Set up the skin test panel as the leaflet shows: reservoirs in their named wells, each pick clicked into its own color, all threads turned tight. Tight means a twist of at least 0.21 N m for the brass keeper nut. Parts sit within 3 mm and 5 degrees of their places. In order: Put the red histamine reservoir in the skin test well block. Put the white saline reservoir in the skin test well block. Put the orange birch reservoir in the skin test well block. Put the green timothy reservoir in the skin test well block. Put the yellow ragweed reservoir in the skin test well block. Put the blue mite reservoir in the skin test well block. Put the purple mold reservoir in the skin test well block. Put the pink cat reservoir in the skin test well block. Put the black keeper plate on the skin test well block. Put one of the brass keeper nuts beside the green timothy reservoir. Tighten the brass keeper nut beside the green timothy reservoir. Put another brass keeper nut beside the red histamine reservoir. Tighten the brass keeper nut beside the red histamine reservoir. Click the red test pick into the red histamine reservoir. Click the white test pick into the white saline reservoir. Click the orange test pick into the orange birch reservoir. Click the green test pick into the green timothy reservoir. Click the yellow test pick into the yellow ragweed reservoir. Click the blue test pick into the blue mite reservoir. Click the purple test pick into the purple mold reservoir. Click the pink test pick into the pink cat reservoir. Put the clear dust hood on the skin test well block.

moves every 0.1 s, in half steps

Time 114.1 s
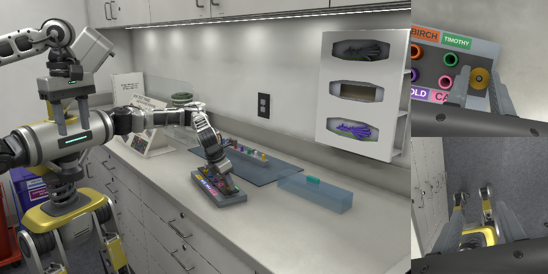C518 R422555437500600500437500422046e355522425 L518639525535592515538500408029e484587587

L500502500500500500500
hold
L500500500496500507500
L498502500491500521500
L498502500488500528500
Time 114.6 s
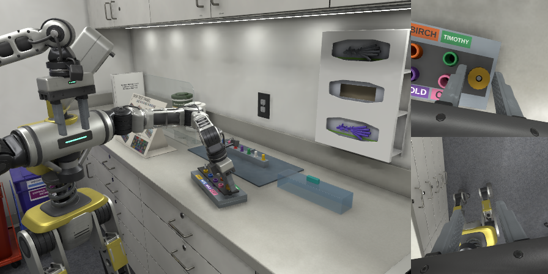C518 R422555437500600500437500422046e355522425 L518639525528595512538500408037e483587588

L498502500487500530500
L498502500487500532500
L497500497487500532500e500496500
L498500498488480524500
L500500500493442511500
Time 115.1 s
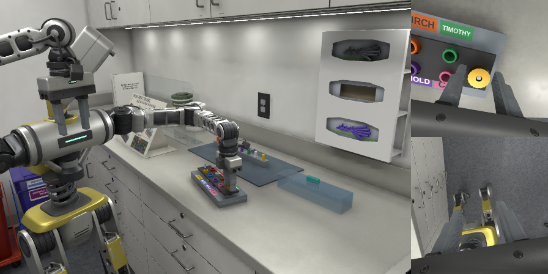C518 R422555437500600500437500422046e354522424 L517640525501600500544500410037e483586588

L500500500500418502500
L500498500500410500500
L500500500500410500500e499494504
L500500502500410500500
L500498500500430498500
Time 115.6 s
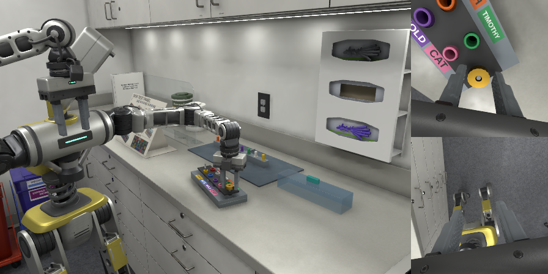C518 R422555437500600500437500422046e355522425 L517640525500600500596500471037e483586588

L500500500500466500500
hold
hold
L500500500500500500500
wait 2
L498500500
L498502500500500500463
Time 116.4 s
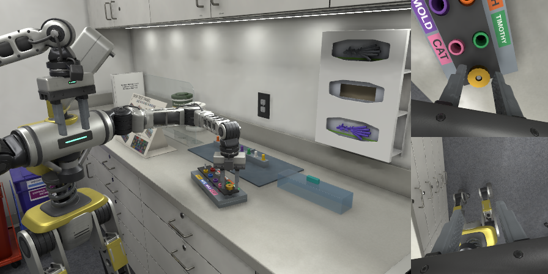C518 R422555437500600500437500422046e355522425 L517639525500600500599500486037e483587588

hold
L500500500
hold
hold
L500502500
L500504500500508500500
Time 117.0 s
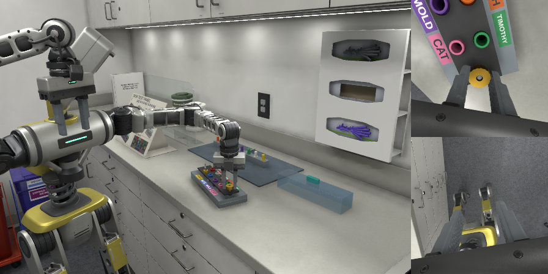C518 R422555437500600500437500422046e355522425 L517640525500600500599500485027e483587588

L500504500500544500500
L500504500500582500500
L500504500500600500500
L500504500500606500500
L500504500500606500500
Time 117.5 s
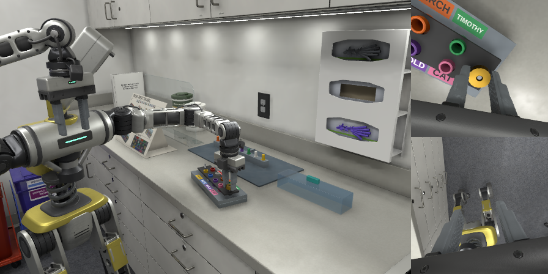C518 R422555437500600500437500422046e355522425 L517640525500600500558500419027e483587588

L500504500500606500500e500494502
L500504500500606500500
L500504500500604500500
L500504500500604500500
L500504498500606500500
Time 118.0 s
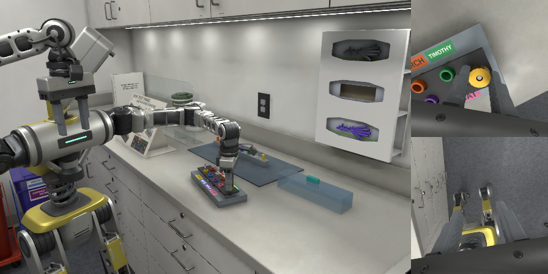C518 R422555437500600500437500422046e355522425 L517640525500600500465500406027e483586588

L500504498500606500500
L500504498500606500500
L500504498500604500500e500494502
L500504498500604500500
L500504498500606500500
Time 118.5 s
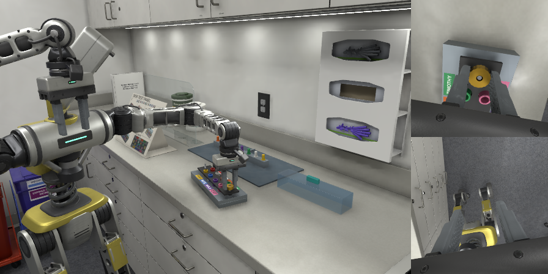C518 R422555437500600500437500422046e355522425 L517640525500600500405500468027e483586588

L500504498500606500500
L500504498500606500500
L500504498500606500500
L500504498500604500500
L498504498500604500500e500496502
